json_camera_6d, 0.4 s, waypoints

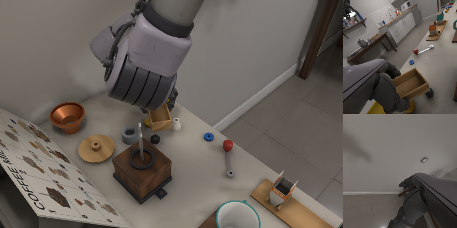R 644 -462 887, -2 71 70, -13 -70 70, 96, tips 15 -12 123, 26 105 124, 5 106 125, -16 106 122, -40 102 103. L -41 -19 894, 2 78 63, -97 16 -16, 51, tips 15 -15 124, 24 -80 125, 5 -80 125, -12 -42 56, -28 -39 51. Base. Camera 1455, 2 -71 -70
{"right": {"position": [0.644, -0.462, 0.887], "rotation": [-0.991, 0.080, -0.106, -0.131, -0.700, 0.702], "gripper": 0.096, "thumb": [0.015, -0.012, 0.123], "index": [0.026, 0.105, 0.124], "middle": [0.005, 0.106, 0.125], "ring": [-0.016, 0.106, 0.122], "little": [-0.040, 0.102, 0.103]}, "left": {"position": [-0.041, -0.019, 0.894], "rotation": [0.225, 0.606, -0.763, -0.974, 0.158, -0.161], "gripper": 0.051, "thumb": [0.015, -0.015, 0.124], "index": [0.024, -0.080, 0.125], "middle": [0.005, -0.080, 0.125], "ring": [-0.012, -0.042, 0.056], "little": [-0.028, -0.039, 0.051]}, "base": [0.000, 0.000, 0.000]}

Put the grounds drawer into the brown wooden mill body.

{"right": {"position": [0.645, -0.462, 0.887], "rotation": [-0.991, 0.079, -0.106, -0.131, -0.700, 0.702], "gripper": 0.096, "thumb": [0.015, -0.012, 0.123], "index": [0.026, 0.105, 0.124], "middle": [0.005, 0.106, 0.125], "ring": [-0.016, 0.106, 0.122], "little": [-0.040, 0.102, 0.103]}, "left": {"position": [0.005, 0.012, 0.870], "rotation": [-0.296, 0.602, -0.741, -0.955, -0.214, 0.207], "gripper": 0.036, "thumb": [0.017, -0.036, 0.120], "index": [0.023, -0.069, 0.124], "middle": [0.005, -0.070, 0.123], "ring": [-0.011, -0.041, 0.057], "little": [-0.027, -0.039, 0.051]}, "base": [0.000, 0.000, 0.000]}
